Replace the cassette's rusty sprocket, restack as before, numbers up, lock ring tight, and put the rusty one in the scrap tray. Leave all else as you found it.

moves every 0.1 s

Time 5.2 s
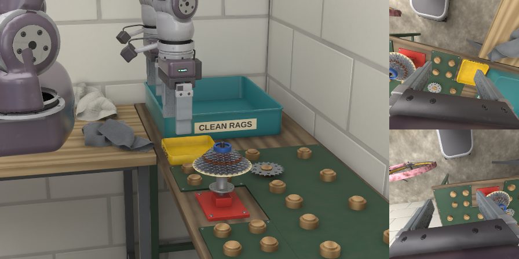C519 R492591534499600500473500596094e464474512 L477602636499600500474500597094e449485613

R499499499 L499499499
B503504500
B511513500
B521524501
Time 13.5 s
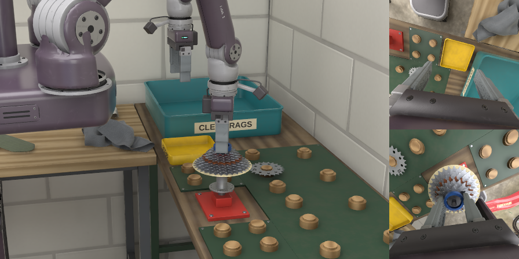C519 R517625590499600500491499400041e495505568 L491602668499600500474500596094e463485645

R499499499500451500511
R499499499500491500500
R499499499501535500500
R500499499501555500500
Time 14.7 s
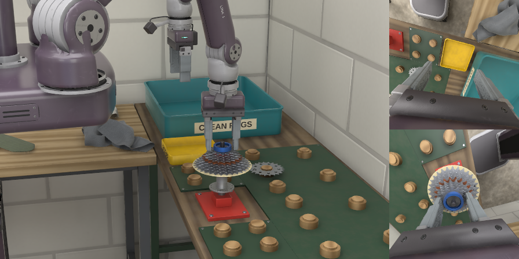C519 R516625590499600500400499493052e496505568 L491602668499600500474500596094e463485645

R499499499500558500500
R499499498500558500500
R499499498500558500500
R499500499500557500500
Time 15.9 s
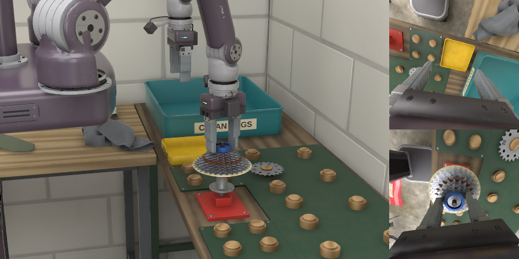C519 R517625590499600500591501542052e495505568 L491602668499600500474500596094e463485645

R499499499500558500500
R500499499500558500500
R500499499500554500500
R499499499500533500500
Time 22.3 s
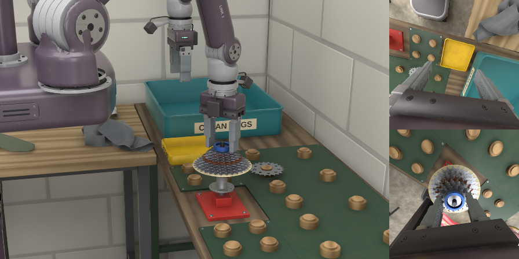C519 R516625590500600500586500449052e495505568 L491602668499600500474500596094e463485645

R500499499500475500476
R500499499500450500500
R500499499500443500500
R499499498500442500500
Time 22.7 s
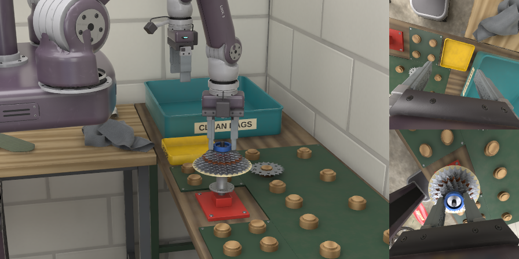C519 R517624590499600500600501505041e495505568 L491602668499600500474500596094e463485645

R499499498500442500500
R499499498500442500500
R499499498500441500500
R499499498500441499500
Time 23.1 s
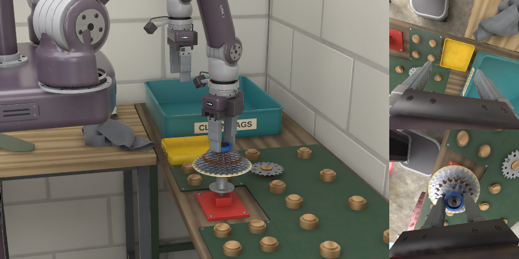C519 R517624590499600500558501581041e495505567 L491602668499600500474500596094e463485645

R499499499500442499500
R499499499500441500500
R499499499500442500500
R499499499500442500500
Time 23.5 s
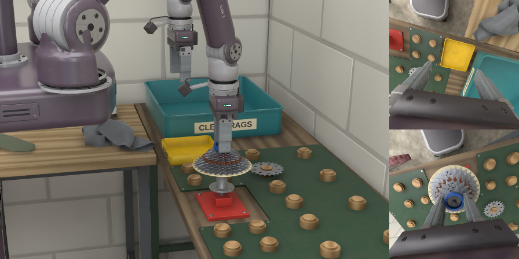C519 R517624590499600500473500596041e495505567 L491602668499600500474500596094e463485645

R499499499500442500500
R499499499500442499500
R499499499500442499500
R499499499500442500500
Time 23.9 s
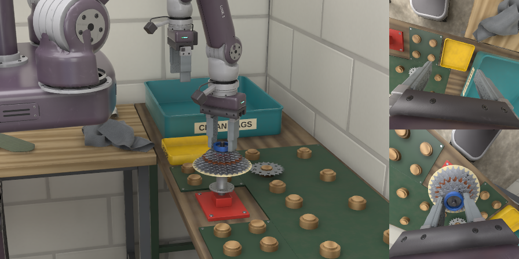C519 R517624590499600500408499540041e495505567 L491602668499600500474500596094e463485645

R499499499500442500500
R499499499500441499500
R499499499500442499500
R499499499500442499500
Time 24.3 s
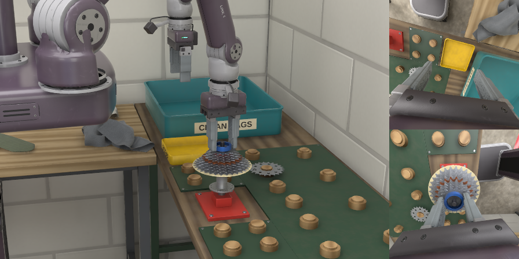C519 R517624590499600500411499454041e495505567 L491602668499600500474500596094e463485645

R499499499500442499500
R499499499501442500500
R498499499501442500500
R498499499500442499500
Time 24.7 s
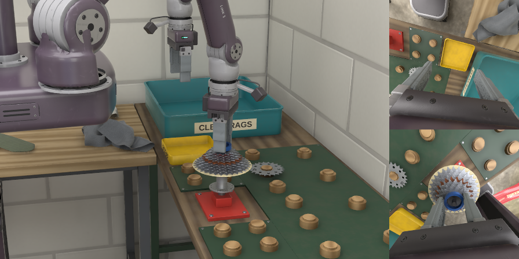C519 R517624590499600500470499405041e495505567 L491602668499600500474500596094e463485645

R498499499500442500500
R498499499501450500511
R498499499501492500500
R499499499500535500500
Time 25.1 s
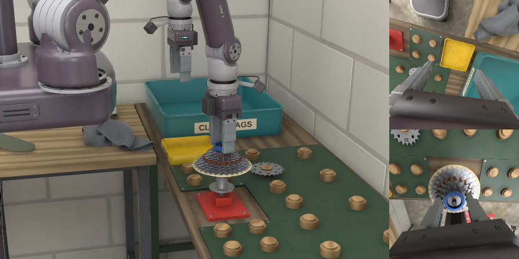C519 R517624590500600500542500409052e494505567 L491602668499600500474500596094e463485645

R500499498500555500500
R500499498500559500500
R500499499500559501500
R499499499500559500500
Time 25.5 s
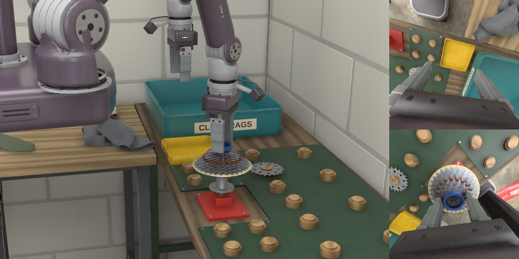C519 R517624590499600500453499412052e495505567 L491602668499600500474500596094e463485645

R499499499500559500500
R499499499501558500500
R500499499500558500500
R500499499500558500500
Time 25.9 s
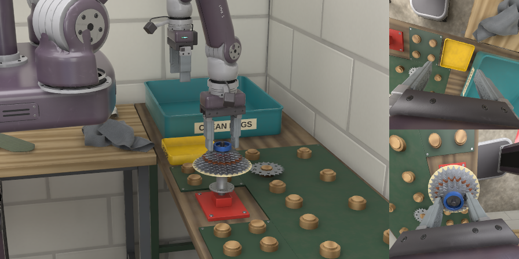C519 R517624590499600500404499471052e494505567 L491602668499600500474500596094e463485645

R499500499500558500500
R499500498500558500500
R499499499501558500500
R500499499501558500500
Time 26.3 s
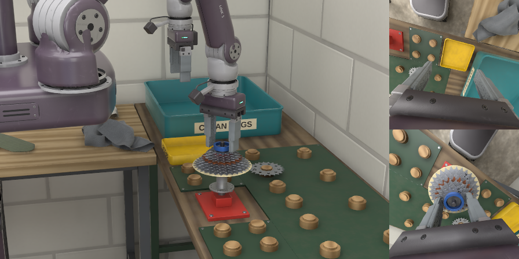C519 R517624590500600500424500565052e494505567 L491602668499600500474500596094e463485645

R499499499500558501500
R499499499500558501500
R500499499500559500500
R500499498500559500500
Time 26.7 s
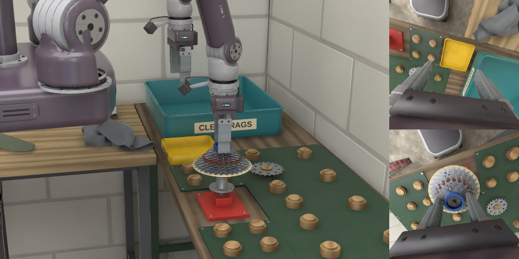C519 R517624590499600499491500600052e494505567 L491602668499600500474500596094e463485645

R499499499501558500500
R499499499501558500500
R499499499500558500500
R499499499500558500500
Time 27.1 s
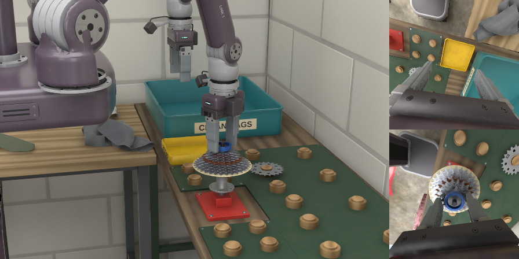C519 R517624590499600500579501561052e495505567 L491602668499600500474500596094e463485645

R499499499500558500500
R499499499500558500500
R500499499500558500500
R500499499500554500500
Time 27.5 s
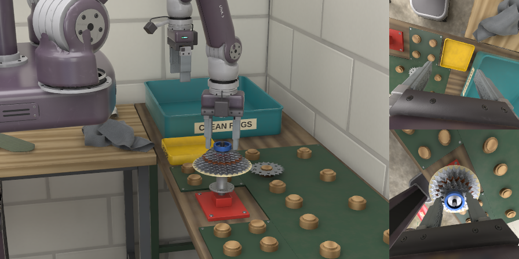C519 R517624590499600500597501477052e494505567 L491602668499600500474500596094e463485645

R499499498500534500500
hold
R499500499
hold
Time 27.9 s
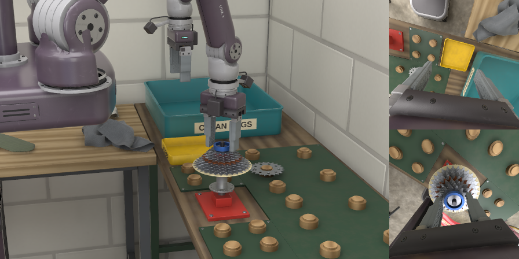C519 R517624590499600500586501449052e494505567 L491602668499600500474500596094e463485645

R500499499500496499476
R500499499500475499500
R499499499500453500500
R499499499500443500500
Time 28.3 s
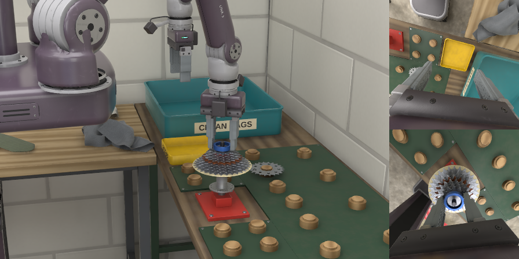C519 R517624590499600500599501483042e494505567 L491602668499600500474500596094e463485645

R499499499500442500500
R499499499500443500500
R499499499500441500500
R499499499500441500500
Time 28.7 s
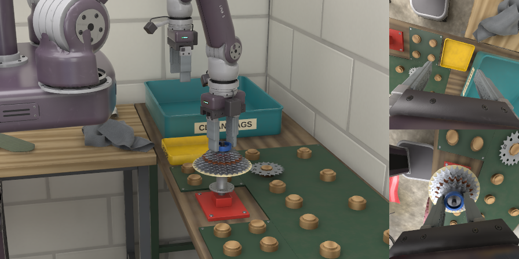C519 R517624590499600500575501566042e494505567 L491602668499600500474500596094e463485645

R499499499500442500500
R499499499500442500500
R499499499500442500500
R499499499500441500500
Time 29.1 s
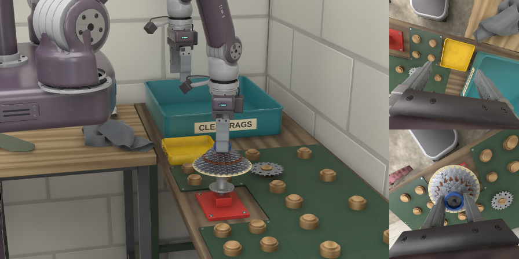C519 R517624590499600500496500600042e494505567 L491602668499600500474500596094e463485645

R499499499500442500500
R499499499500442500500
R499499499500441500500
R499499499500442499500
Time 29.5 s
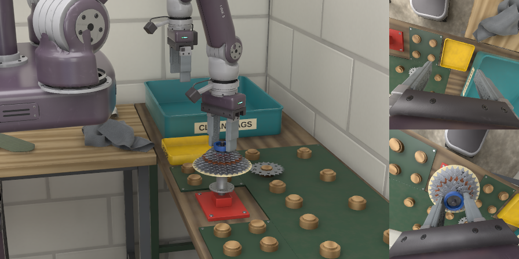C519 R517624590499600500419499559042e494505567 L491602668499600500474500596094e463485645

R499499499500442499500
R499499499500442500500
R499499499500442500500
R499499499500441499500
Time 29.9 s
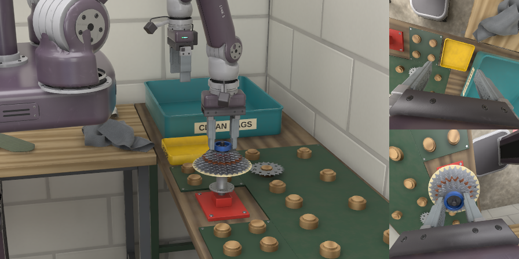C519 R517624590499600500403499474042e494505567 L491602668499600500474500596094e463485645

R499499499500442499500
R499499499500442500500
R499499499500442500500
R499499499501443500500
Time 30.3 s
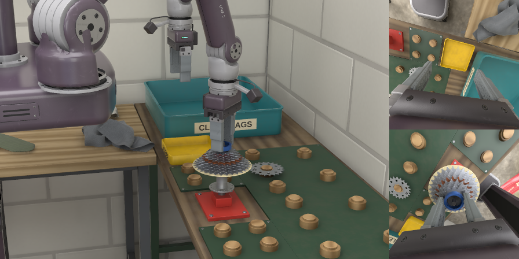C519 R517624590499600499449499414042e494505567 L491602668499600500474500596094e463485645

R499499499501442500500
R499499499500441499500
R499499499501450499510
R499499499501491500500
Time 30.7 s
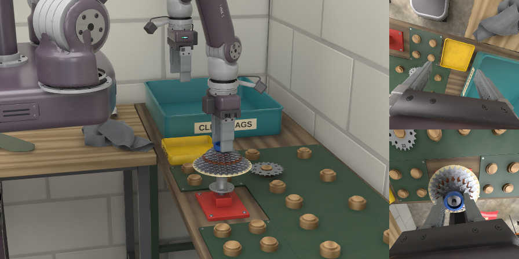C519 R517624590499600500541500409046e494505567 L491602668499600500474500596094e463485645

R499499499500534500500
R500499499500554500500
R500499499500558500500
R499499498500557500500
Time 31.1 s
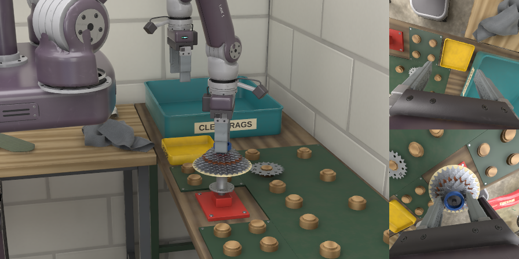C519 R517624590499600499475499403052e494505567 L491602668499600500474500596094e463485645

R499499499501556500500
R499499499501557500500
R499500499500557500500
R499500499500556501500
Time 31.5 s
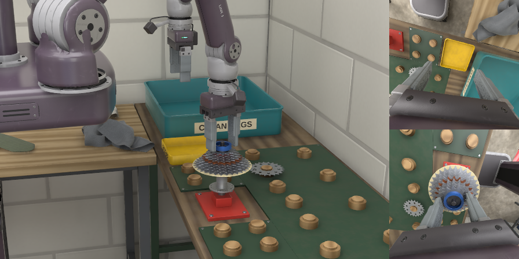C519 R517624590500600500410500457052e494505567 L491602668499600500474500596094e463485645

R500499499500556501500
R500499498500557500500
R499499498500556500500
R499499499500556500500
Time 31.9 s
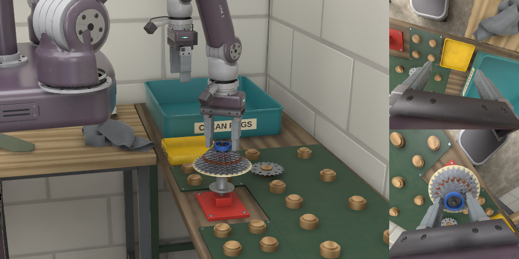C519 R517624590499600500409500541052e494505567 L491602668499600500474500596094e463485645

R499499499500557500500
R499499499501557500500
R499499499501556500500
R499499499500556501500
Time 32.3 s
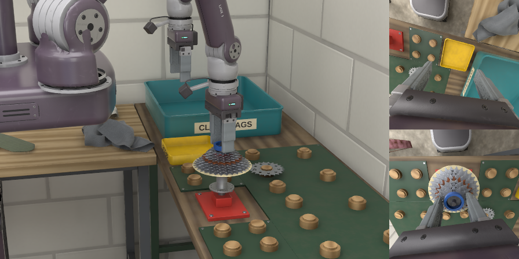C519 R517624590500600500472500596052e494505567 L491602668499600500474500596094e463485645

R500499499500557501500
R500499499500557500500
R499500499500557500500
R499500499500556500500
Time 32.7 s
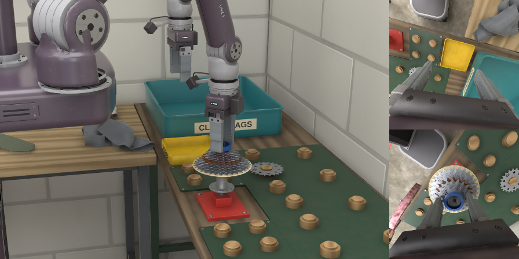C519 R517624590499600499555501583052e494505567 L491602668499600500474500596094e463485645

R499499498500549500476
R499499498501509499500
R499499499501466499500
R499499499500446500500
